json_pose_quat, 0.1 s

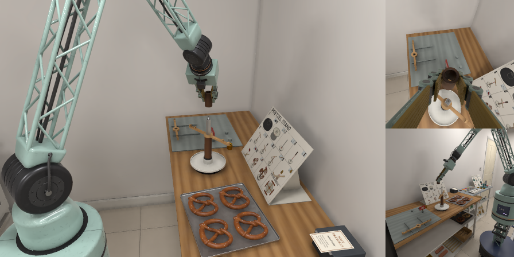R 591 -573 361, 58 -24 -78, -37 -93 0, 34. Base. Camera -647 -336 862, 88 -11 -47, -14 -99 -2
{"arm": {"position": [0.591, -0.573, 0.361], "rotation": [0.065, 0.926, -0.178, 0.327], "gripper": 0.034}, "base": [0.000, 0.000, 0.000]}

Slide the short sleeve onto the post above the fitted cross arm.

{"arm": {"position": [0.557, -0.567, 0.340], "rotation": [0.066, 0.926, -0.193, 0.317], "gripper": 0.000}}
